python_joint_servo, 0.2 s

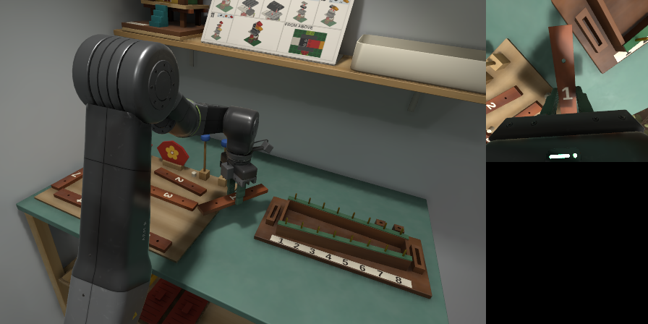R joints -5 28 82 1 70 37, 540 -10 92, 0 1 -100, -53 -85 -1, 33. Torso joints 264. Base. Camera -81 -255 606, 80 30 -51, 40 -91 9
arm.servo_j([-0.094, 0.486, 1.439, 0.020, 1.219, 0.646])
arm.gripper.move(0.033)
torso.move(0.264)
base.move(0.000, 0.000, 0.000)

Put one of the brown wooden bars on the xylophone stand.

arm.servo_j([-0.019, 0.517, 1.377, 0.008, 1.252, 0.419])
arm.gripper.move(0.023)
